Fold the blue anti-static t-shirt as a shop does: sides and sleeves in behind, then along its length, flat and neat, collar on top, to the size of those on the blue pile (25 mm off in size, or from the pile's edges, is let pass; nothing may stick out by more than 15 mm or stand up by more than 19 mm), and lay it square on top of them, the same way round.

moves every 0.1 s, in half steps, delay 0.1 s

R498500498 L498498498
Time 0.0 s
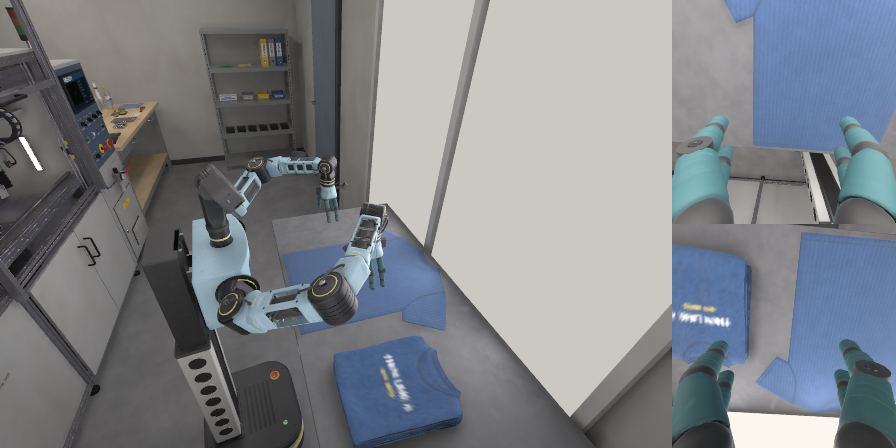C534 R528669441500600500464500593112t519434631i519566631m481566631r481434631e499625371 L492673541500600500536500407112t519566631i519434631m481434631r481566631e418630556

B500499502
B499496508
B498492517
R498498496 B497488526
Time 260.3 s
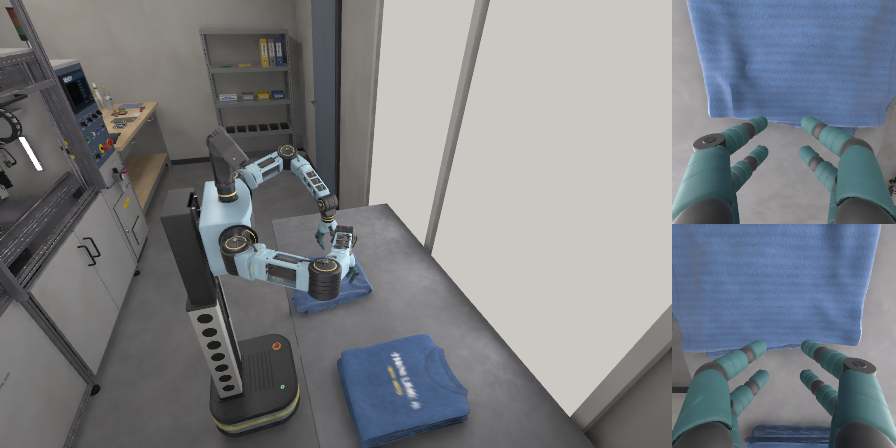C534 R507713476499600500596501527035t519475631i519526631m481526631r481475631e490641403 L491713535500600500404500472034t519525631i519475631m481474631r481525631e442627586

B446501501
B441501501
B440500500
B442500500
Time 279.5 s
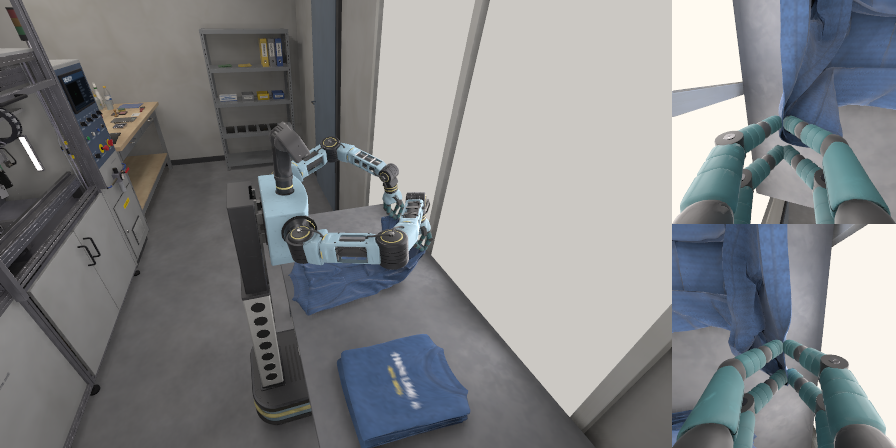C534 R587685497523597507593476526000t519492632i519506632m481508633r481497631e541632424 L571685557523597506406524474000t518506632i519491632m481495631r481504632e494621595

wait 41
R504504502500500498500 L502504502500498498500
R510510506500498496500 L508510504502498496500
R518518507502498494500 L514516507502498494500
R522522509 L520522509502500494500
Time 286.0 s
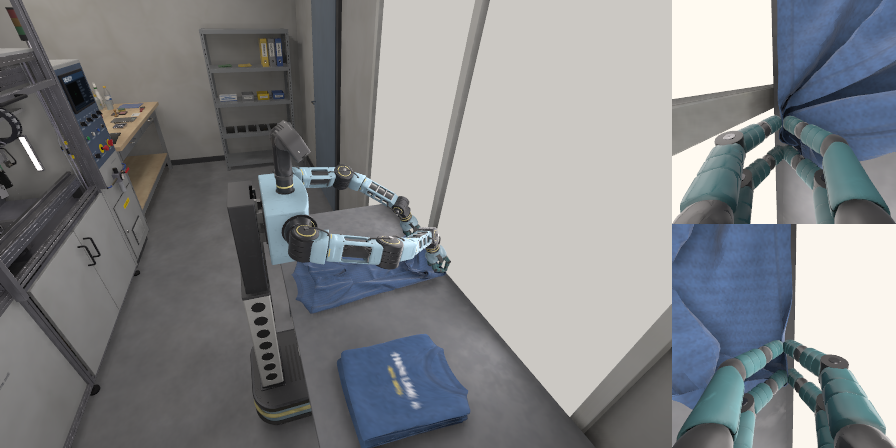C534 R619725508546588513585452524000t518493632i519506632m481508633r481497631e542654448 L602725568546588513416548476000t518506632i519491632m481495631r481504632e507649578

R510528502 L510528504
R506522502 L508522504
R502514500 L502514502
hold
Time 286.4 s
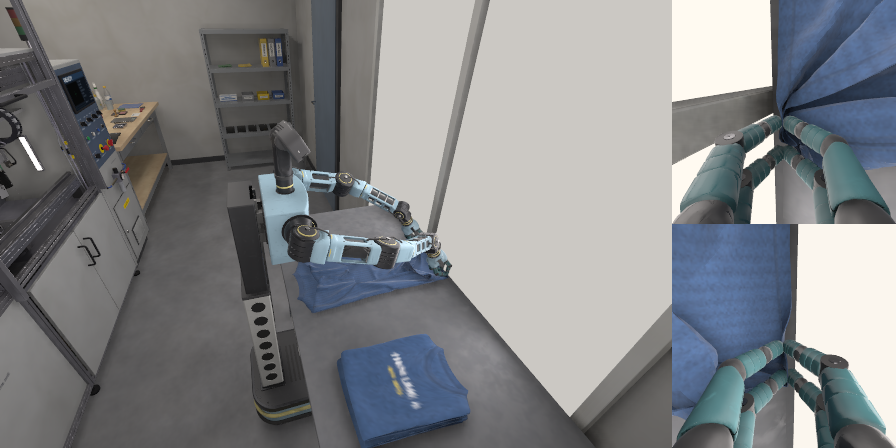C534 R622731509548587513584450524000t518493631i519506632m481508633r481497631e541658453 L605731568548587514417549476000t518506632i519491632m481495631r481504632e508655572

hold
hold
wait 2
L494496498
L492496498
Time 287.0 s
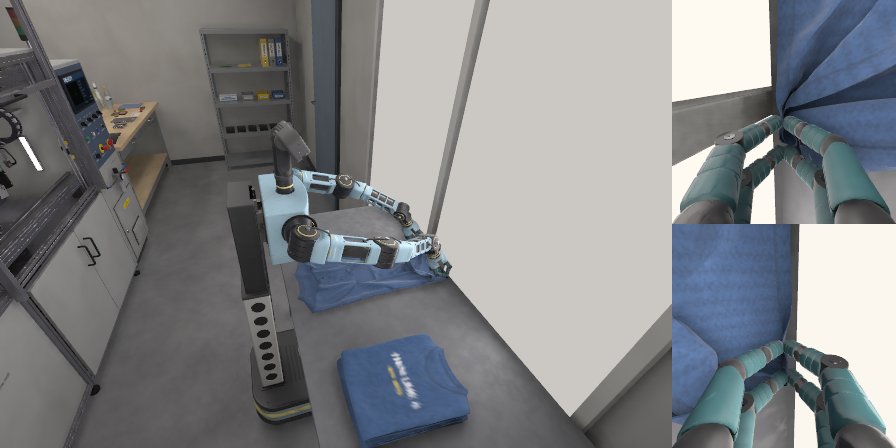C534 R622732509548587513583450524000t518493631i519506632m481508633r481497631e540659454 L606732569548587514417550476000t518506632i519491632m481495631r481504632e508656571

hold
hold
hold
hold
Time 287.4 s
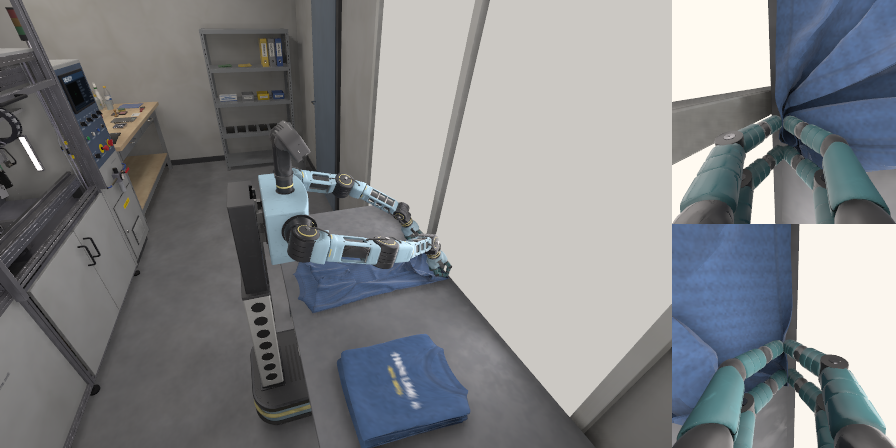C534 R623732509548587513583450524000t518493631i519506632m481508633r481497631e540659454 L605732569548587514417550476000t518506632i519491632m481495631r481504632e508656572

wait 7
Rm500456464
Rt500524485i500465473m500462471r500532475 Lt500477485i500537474m500532475r500467474
Rt500505495i500488491m500485489r500509492 L496498500t500496494i500514490m500510491r500490490
Rt500486499i500513498m500511497r500483499 Lt500515499i500490498m500485499r500515498
Rt501482500i500521500m500517498r500477500 Lt500519500i500482499m500479500r500521500
R496498500t501480501i500524501m500520499r500475501 Lt500520502i500479501m500481502
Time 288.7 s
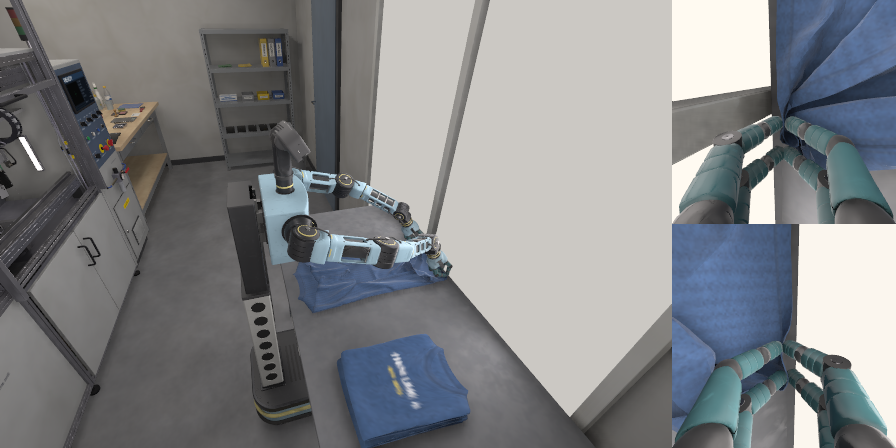C534 R623732509548587513583450524000t518490630i519507630m481510631r481494629e540659454 L605732569548587514417550476003t518510630i519491630m481493629r481507629e508656572

Rt500491501i500513501m500512500r500486501 Lt500509501i500488501r500512501
Rt500498500i500504500m500504500r500496500 Lt500502500i500496500
hold
R496498498 L496498498t500499500
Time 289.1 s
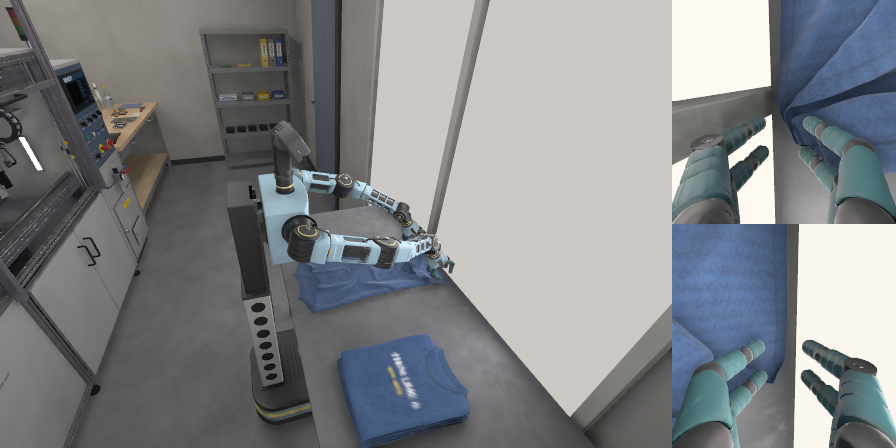C534 R623732509548587514583450524037t519473631i519527631m481527631r481473631e540659454 L605732569548587514417550476038t518527631i519473631m481475631r481525631e508656572

Lt500499500
R498500498 L496498500
L496498500
R498498500 L498498500
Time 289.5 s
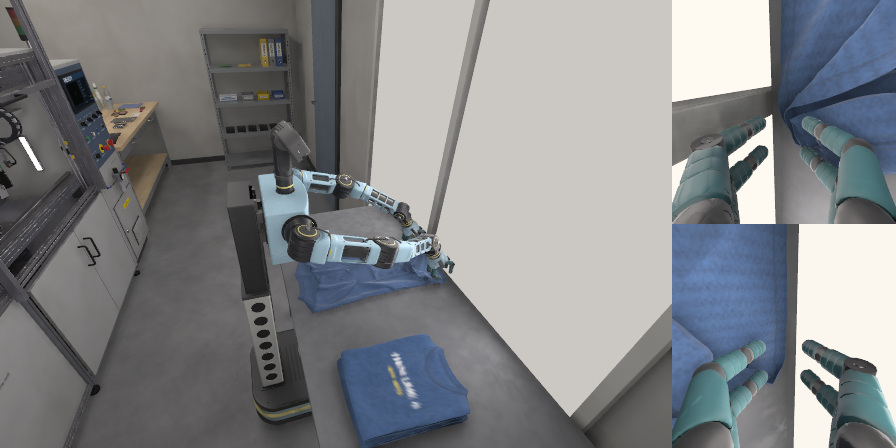C534 R623732509548587514583450524037t519473631i519527631m481526631r481474631e540659454 L606732569548587514417550476036t518526631i519474631m481474631r481526631e508656572

hold
R498494498 L496494500
R498492498 L496492500
R498490498 L496490500
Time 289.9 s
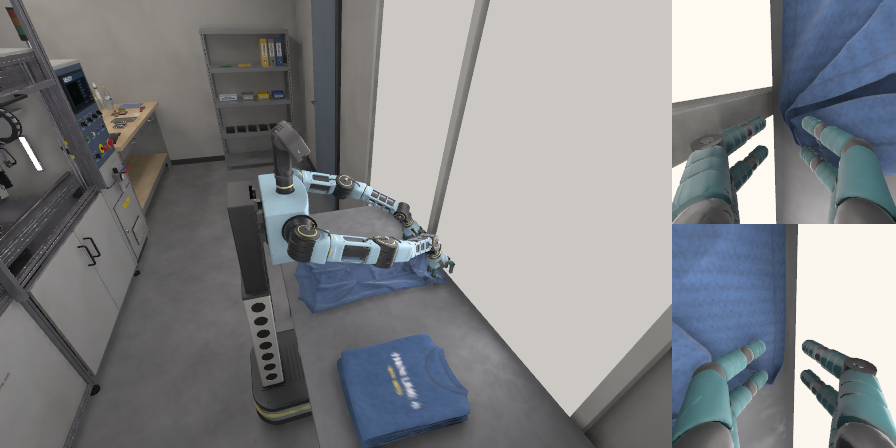C534 R623732509548587514583450524037t519473631i519527631m481526631r481474631e540659455 L606732569548587514417550476036t518526631i519474631m481474631r481526631e508656571

R498490500 L496490500
R496488500 L496488500
R496484498 L496484500
R496478498 L494478500
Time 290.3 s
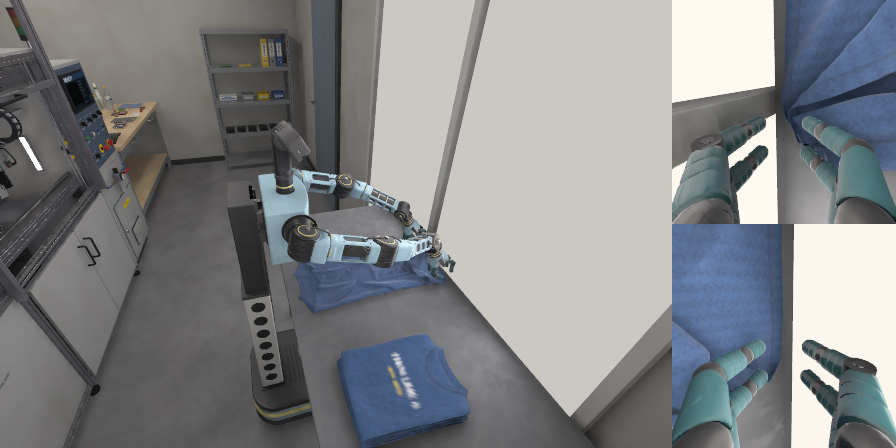C534 R623730509548587514583450524037t519473631i519527631m481526631r481474631e540659455 L606730569548587514417550476036t518526631i519474631m481474631r481526631e508656571

R494472498 L494472498
R494468498 L494468498
R494464498 L494464500
R494462498 L492462498
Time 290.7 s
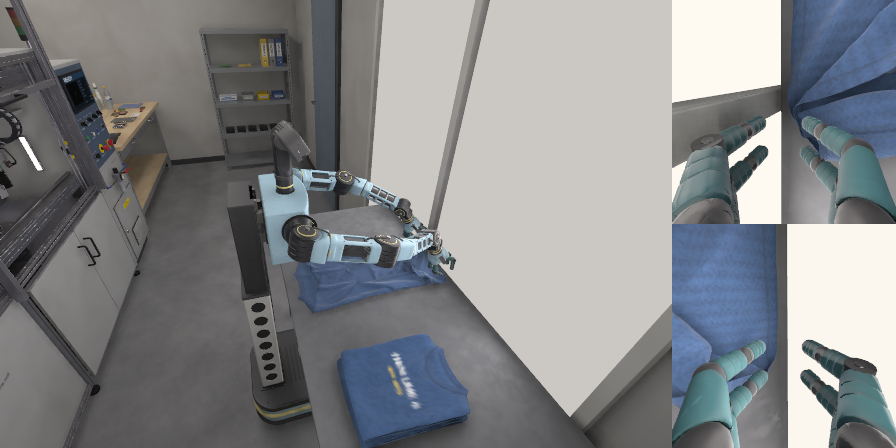C534 R623726509548587513583450524037t519473631i519526631m481526631r481474631e541657453 L606726569548587514417550476036t518526631i519474631m481474631r481526631e508653574

R494462498 L492462498
R492462496e510476492 L490460500
R490460494500500502500 L488460501500500502500
R485456489498500506500 L480458501498500506500
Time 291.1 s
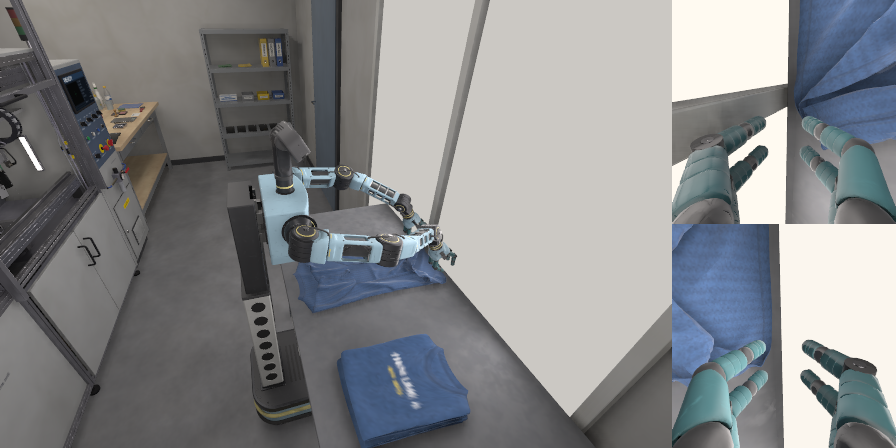C534 R623720509548586514583450524037t519473631i519526631m481526631r481474631e543653450 L605719569548587514417550476036t518526631i519474631m481474631r481526631e507648577

R479454485496500510500 L476456499496500508500
R473454481497500512500 L468454502497500512500
R469454480497500514500 L462454502497500514500
R467454478497500514500 L458454502495500516500
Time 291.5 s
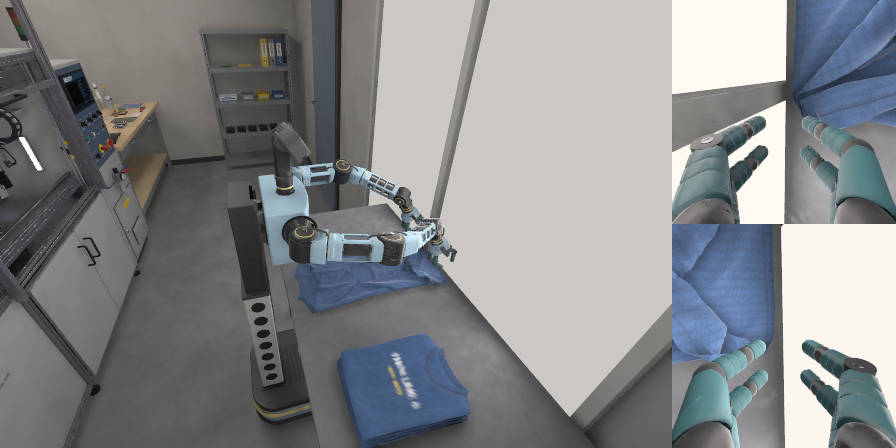C534 R619712507544589512586455524037t519473631i519526631m481526631r481474631e544648445 L601712569544589513414545475036t518526631i519474631m481474631r481526631e506643582

R465456476495500516500 L458456502495500516500
R465460476495500516500 L456460500495500516500
R463464478495500518500 L456462500495500516500
R461466480495500518500 L454466498495500518500e489474513
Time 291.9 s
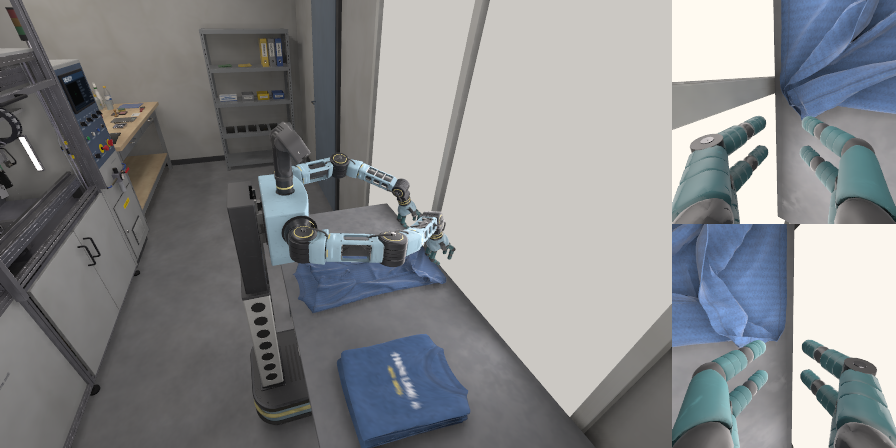C534 R613705503535593510589463525037t519473631i519526631m481526631r481474631e544644440 L594705569535593510411537474036t518526631i519474631m481474631r481526631e503637587

R457470478495500518500 L452470496495500518500
R453472478495500518500 L450472496495500520500
R451474476493500520500 L446474495495500520500
R449476476493500520500e497482486 L444474493495500520500
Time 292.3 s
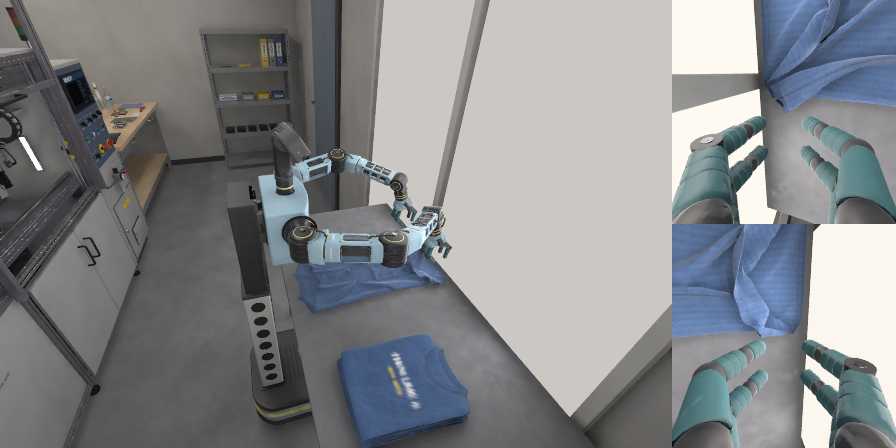C534 R606700499526596507593473526037t519473631i519526631m481526631r481474631e544641436 L586700569525596507407527473036t518526631i519474631m481474631r481526631e501633590

R447478477493500522500 L441478491493500522500
R457482482495500518500 L454484492495500518500
R473490489
hold
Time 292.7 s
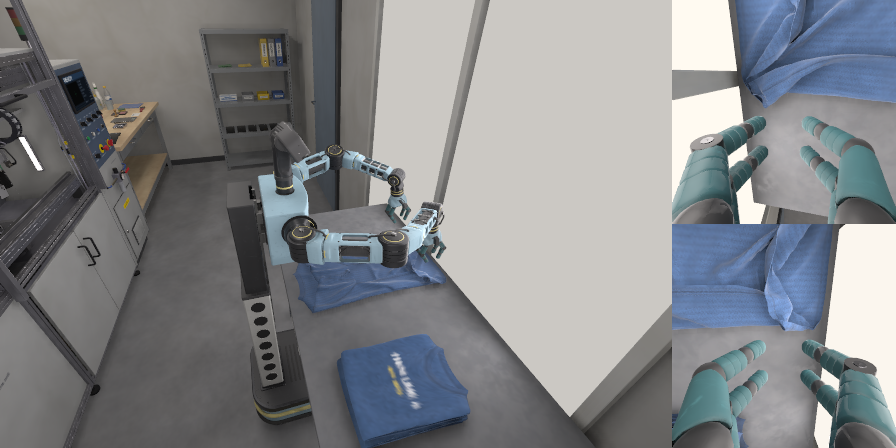C534 R598696495515599504595485527037t519473631i519526631m481526631r481474631e543638432 L577696567515599504405515473036t518526631i519474631m481474631r481526631e498630594

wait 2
L496498500
hold
R498500498500498500500t500505500i500495500m500495500r500504500 L498498500500498500500t500499500i500501500m500502500r500499500
R500500498498494498500 L502500498498492498500t500492498i500511498m500512497r500488497
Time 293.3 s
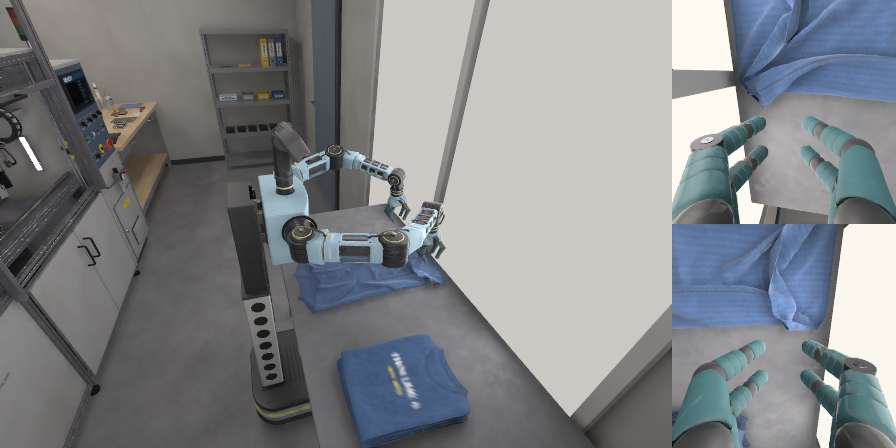C534 R597696495513599504595486527037t519473631i519526631m481526631r481474631e543638432 L576696567513599504405514473036t518526631i519474631m481474631r481526631e498630594

R500500498496488498500t500505500i500495500m500495500r500504500 L504500496494484496500t500499500i500501500m500502500r500499500
R502500498494482496500t500501500i500499500m500499500r500501500 L506500496492478494500t500491498i500513497m500514496r500486496
R502500496492480496500t500507498i500488496m500488496r500511497 L508500496492474494500t500501501i500498501m500496501r500503501
R502500496492476496500t500501500i500498500m500498500r500501500 L510502496492470494500t500502501
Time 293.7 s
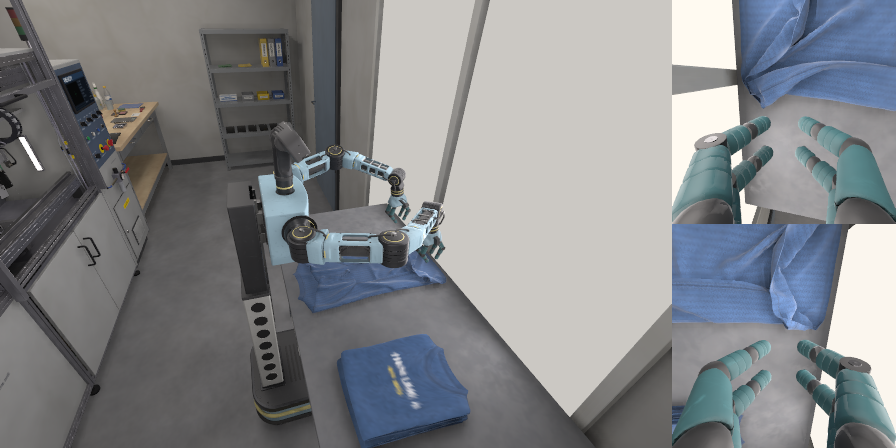C534 R598696495514599503593486533026t519479631i519522631m481521631r481478631e543638432 L578696567515599503408515465026t518521630i519479630m481481630r481520630e498630594

R502502496492476496500t500507498i500488496m500489496r500510497 L510502494490468494500m500493502
R504502496490474496500t500498501i500504502m500504502r500498502 L512502495490466493500
R506504498490472496500r500497502 L512504495490466493500
R506504498488470497500 L514506495488462491500
